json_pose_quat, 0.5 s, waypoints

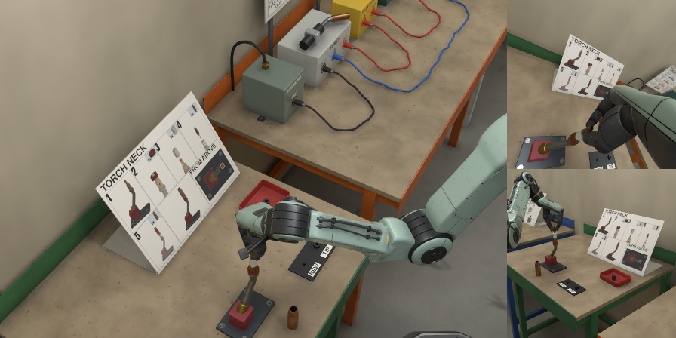R 553 295 234, 1 0 -100, 84 -54 1, 0, tips 19 42 148, 22 68 150, 8 54 76, -14 51 68. Camera 101 1042 1434, 35 -59 -73, -87 -50 -2
{"arm": {"position": [0.553, 0.295, 0.234], "rotation": [0.001, 0.878, 0.478, 0.004], "gripper": 0.000, "thumb": [0.019, 0.042, 0.148], "index": [0.022, 0.068, 0.150], "middle": [0.008, 0.054, 0.076], "ring": [-0.014, 0.051, 0.068]}}

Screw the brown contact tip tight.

{"arm": {"position": [0.554, 0.296, 0.234], "rotation": [0.002, 0.807, 0.591, 0.001], "gripper": 0.002, "thumb": [0.019, 0.041, 0.148], "index": [0.022, 0.070, 0.150], "ring": [-0.014, 0.050, 0.068]}}
